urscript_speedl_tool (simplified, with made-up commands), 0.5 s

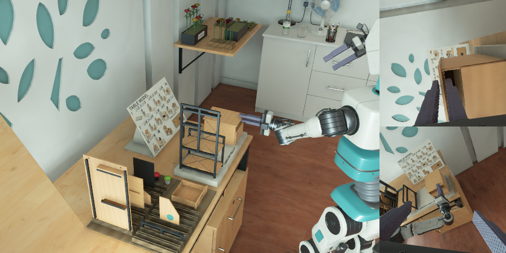R 707 745 1822, -74 66 15, 61 55 57, 128. L 303 1090 1873, -92 0 40, 0 100 0, 15. Base. Camera 1248, 1 52 85, 100 -2 0

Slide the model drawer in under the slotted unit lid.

right: speedl(in_tool([0.000, 0.000, 0.000, 0.00, 0.00, 0.00]), a=5)
right: rq_move(0)
left: speedl(in_tool([-0.059, 0.007, -0.102, -0.07, 0.05, -0.22]), a=5)
left: rq_move(218)
set_base([0.000, 0.000, 0.000])
